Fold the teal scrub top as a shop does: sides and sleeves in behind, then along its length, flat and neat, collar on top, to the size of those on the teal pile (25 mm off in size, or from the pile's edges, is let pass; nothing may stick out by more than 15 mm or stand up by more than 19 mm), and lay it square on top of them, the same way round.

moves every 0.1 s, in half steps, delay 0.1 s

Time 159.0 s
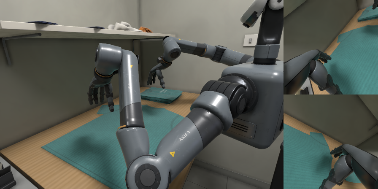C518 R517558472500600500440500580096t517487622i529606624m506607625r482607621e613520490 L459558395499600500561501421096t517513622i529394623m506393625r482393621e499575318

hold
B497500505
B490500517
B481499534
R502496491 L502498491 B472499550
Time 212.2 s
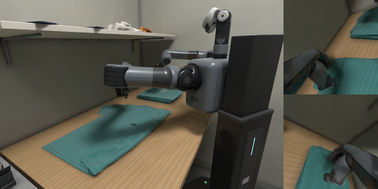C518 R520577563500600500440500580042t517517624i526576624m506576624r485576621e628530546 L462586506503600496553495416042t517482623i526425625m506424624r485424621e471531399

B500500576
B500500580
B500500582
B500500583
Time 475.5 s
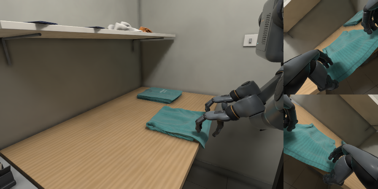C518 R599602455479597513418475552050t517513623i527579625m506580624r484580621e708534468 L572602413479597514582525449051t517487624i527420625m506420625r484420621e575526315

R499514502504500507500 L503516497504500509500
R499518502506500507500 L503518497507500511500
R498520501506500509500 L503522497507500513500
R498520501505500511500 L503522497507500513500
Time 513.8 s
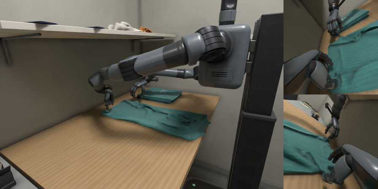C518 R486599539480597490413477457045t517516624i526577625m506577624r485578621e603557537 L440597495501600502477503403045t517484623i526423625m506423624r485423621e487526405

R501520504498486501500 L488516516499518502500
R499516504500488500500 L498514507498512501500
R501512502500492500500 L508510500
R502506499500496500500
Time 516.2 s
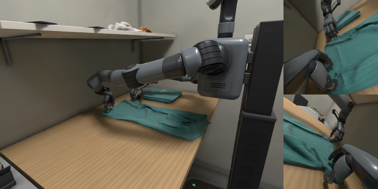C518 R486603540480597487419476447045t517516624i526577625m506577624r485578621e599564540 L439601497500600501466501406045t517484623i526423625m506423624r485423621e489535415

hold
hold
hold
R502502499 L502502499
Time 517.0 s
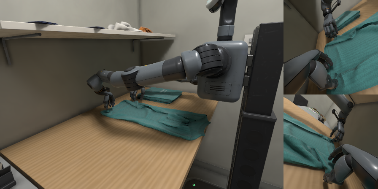C518 R486604540480597487419476447045t517516624i526577625m506577624r485578621e600567541 L439601497500600501466501406045t517484623i526423625m506423624r485423621e488537413

R498506501 L502510499498482501500
R498508501 L501510498498482501500
R498508499501500502500 L502514499498484501500
R500510500 L502516499498488501500
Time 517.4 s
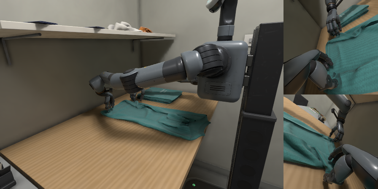C518 R485605540480597487419476447045t517516624i526577625m506577624r485578621e599567540 L439603497500600499479499402045t517484623i526423625m506423624r485423621e487539409

R500510500 L502514499500492500500
R498510501 L499514498500494500500
R498508501 L500516500500496500500
R498506501 L500516500
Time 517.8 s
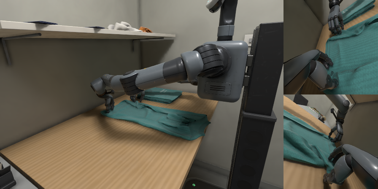C518 R485607540480597487419476447045t517516624i526577625m506577624r485578621e599568540 L439606497500600498485498401045t517484623i526423625m506423624r485423621e487540407

R500506500 L500512500500498500500
R500506500 L500510500
hold
hold
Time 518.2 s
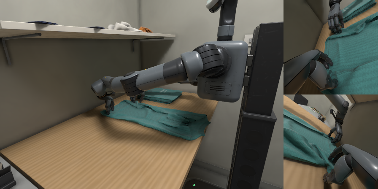C518 R485608540480597487419476447045t517516624i526577625m506577624r485578621e599568539 L439609497500600498486498401045t517484623i526423625m506423624r485423621e488541407

hold
hold
hold
L498500501
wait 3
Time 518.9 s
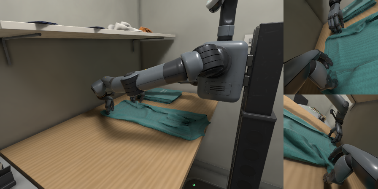C518 R485608540480597487419476447045t517516624i526577625m506577624r485578621e599568539 L439609497500600498486498401045t517484623i526423625m506423624r485423621e488542408

R498500499499500502500t500505500i500495500m500496500r500495500 L499502498t500496500i500504500m500504500r500504500
R496502499497500505500 L497502497t500495500i500505500r500505500
R496502499t500505500i499495500m500496500r500495500 L497500495m500504500
R496502499497500505500t500504500i499495500m500496500r500495500 L498500494t499496500i500505500m500504500r500505500
R495502497496500507500t500504500i499495500m500496500r500495500 Lt499496500i500505500m500504500r500505500
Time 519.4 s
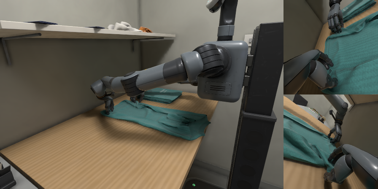C518 R484608540478596486419474447036t517520624i526572625m506573624r485573621e599568539 L438609496500600498486498401037t517480623i526427625m506427624r485427621e488542408

R498502499496500507500t500504500i499494500m500496500r500495500 L499500496m500504500
R498500499496500507500t500504500i499494500m500496500r500494500 L499500496t500496500i500505500m500504500r500505500
R498500499496500507500t500504500i499494500m500496500r500495500 Lt500496500i500505500m500504500r500505500
R500498500497500505500t500504500i499494500m500496500r500494500 L499500498t500496500i500505500m500504500
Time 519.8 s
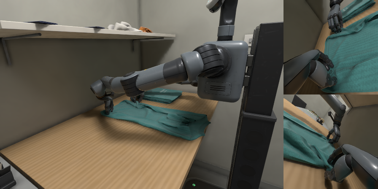C518 R484608540473595483421468448026t517525624i525566625m506568624r486567621e599569538 L438609495500600498486498401029t517476623i525432625m506431624r486432621e488542406

R502496499t500504500i499494500m500496500r500494500 Lt500496500i500505500m500504500r500505500
R502496501t500504500i499494500m500496500r501494500 L501500498t500496500i500505500m500504500r500505500
R502496501t500505500i499493499m500496500r501494500 Lt500496500i500505500m500504500r500505500
R502496501t500505500i499493499m500496500r501494500 L499500498t500495500i500505500m500504500r500505500
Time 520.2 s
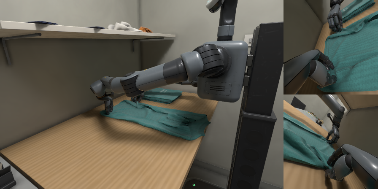C518 R484608540471594482421466449015t517529624i525559625m506564624r486559621e600570538 L438609495500600498486498401019t517472624i525438625m506436624r486439621e488542406

R502496501t500505500i499494500m500495500r501494500 Lt500495500i500505500m500504500r500505500
R502496501t500505500i500495500m500495500r501494500 L499498498t500495500i499505500m500504500r500505500
R502494499t500505500i500495499m500495500r501494499 L500496500t500495500i499506500m500505500r500505500
R500492500t500505500m500495500 L500494500t500495500i499506500m500505500r500505500
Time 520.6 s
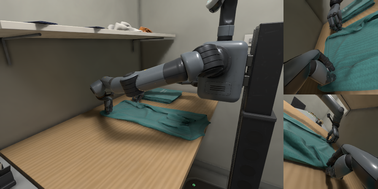C518 R484607540471594482421466449004t517535624i524552625m506558624r487552621e600570538 L438609495500600498486498401009t517467624i524444625m506440624r487445621e487542406

R500488500t500506500m500495500 L500490500t500495500i499506499m500505500r500505500
R500484500t500507499m500495500 L500484500t500494500i500505499m500505500r500505500
R499482498t500503499m500495500 L501482502t500494500i500504499m500505500
Rt500505499i500498500 L501488502t500492499m500505500
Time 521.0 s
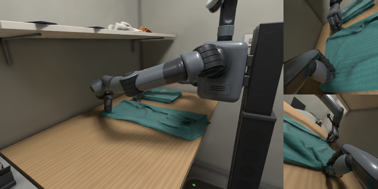C518 R484605540471594482421466449000t516537625i524552625m506553625r487548621e601569539 L438607495500600498486498401000t516463624i524449625m506446625r487450621e487541405

R500496500t502520493i499489496m500496497 Lt501496499m500506500
Rt505535485i498481492m500493495 Lt502480493i499512496m500506497
Rt507545475i498474486m500488492 Lt505465484i498520491m500510494
Ri498474487 Lt507455475i498526486m500513491
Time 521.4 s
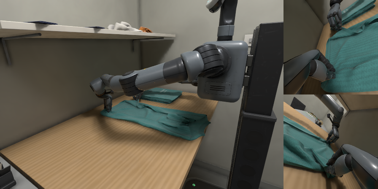C518 R484603540471594482421466449000t516538624i524551625m506551625r487548621e601569539 L438605495500600498486498401000t516463625i524449625m506449626r487452621e487540405

Lm500513492
hold
hold
hold
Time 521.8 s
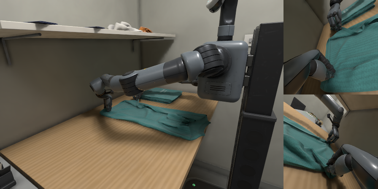C518 R484603540471594482421466449000t515540624i524551625m506551624r487548621e601569539 L438605495500600498486498401000t514459624i524452624m506446626r487452621e487540405

hold
R498492501 L499498502
R496486501 L498498507498500501500
R494484502 L499500511498502501500
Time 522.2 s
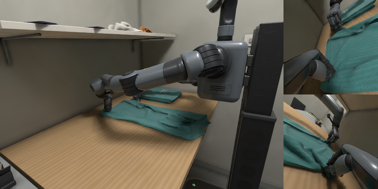C518 R484603540471594482421466449000t515540624i524551625m506551624r487548621e600569539 L438605495500600498486498401000t514459624i524452624m506446626r487452621e487540405

R494482500 L499500513496502501500
R491480498501500498500 L499500513496502501500
R489478499 L500498515496502501500
R489478497501500498500m500488493 L498500515496502501500
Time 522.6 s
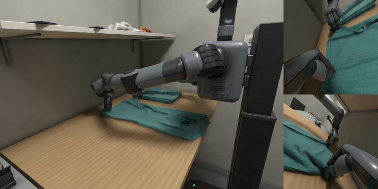C518 R482599540472594482421466449000t515540624i524551625m506551625r487548621e599567540 L438605498500600496484496401000t514459624i524452624m506446626r487452621e488539410

R487480497501500498500 L498500515496502501500
R485482498501500498500 L500500516496504501500
R485484498503500497500 L502500514
R484482496503500495500 L502500514496502501500
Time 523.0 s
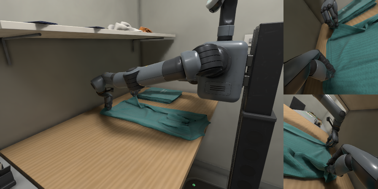C518 R480595540473595483421468448000t515540624i524551625m506552625r487548621e596565541 L438605501499600493482493402000t514459624i524452624m506446626r487452621e490538418

R482482494503500495500 L500502515496504501500
R480484495503500497500 L500502516496504501500
R478488495503500497500 L502502514496504501500
R478488493503500495500 L504502509
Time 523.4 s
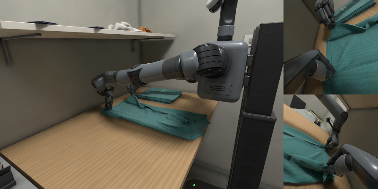C518 R476591539476596485420472447000t515540624i524551625m506552625r487548621e591563541 L438606504499600491480490403000t514459624i524452624m506446626r487452621e495536428

R480488493503500495500 L503504503499502502500
R488494495 Le501508504
hold
hold
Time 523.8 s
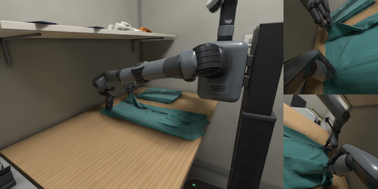C518 R472589538479597487419476447000t515540624i524551625m506552625r487548621e586560541 L438606505497599490478489403000t514459624i524452624m506446626r487452621e498535434

hold
hold
hold
L500500500
